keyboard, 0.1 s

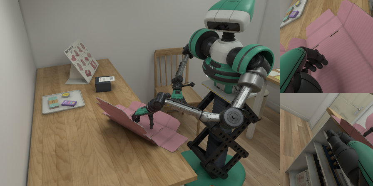R 238 795 1227, -4 93 -37, -12 -37 -92, 29, tips 55 104 74, 27 143 97, 4 153 102, -18 145 97, -40 123 85. L 7 723 994, -2 100 1, 77 3 -63, 77, tips 16 -1 124, 21 -92 125, 4 -93 125, -13 -93 122, -27 -92 108. Base. Camera 1605, -1 47 88, 100 2 0

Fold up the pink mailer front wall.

R> x1 L> f6
